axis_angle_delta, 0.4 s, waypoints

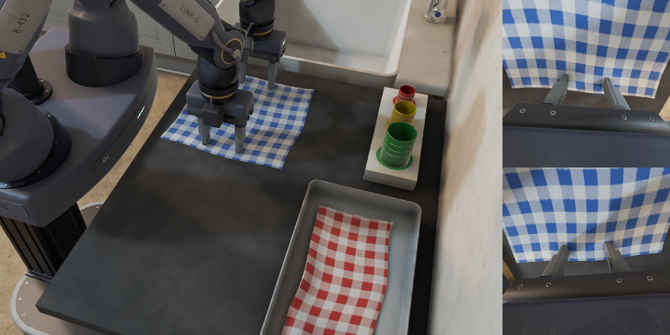R 363 38 14, 0 0 -100, 100 -2 0, 59. L 366 244 14, 0 0 -100, -100 2 0, 56. Base. Camera 629 -592 676, -21 65 -73, 95 31 0

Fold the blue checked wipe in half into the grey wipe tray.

right position: 0.0 0.2 -0.4; rotation: 0.26 0.93 -0.28 0.1; gripper: 4.9
left position: 0.0 0.2 -0.3; rotation: 0.13 0.98 -0.15 0.2; gripper: 4.6
base: 0.0 0.0 0.0
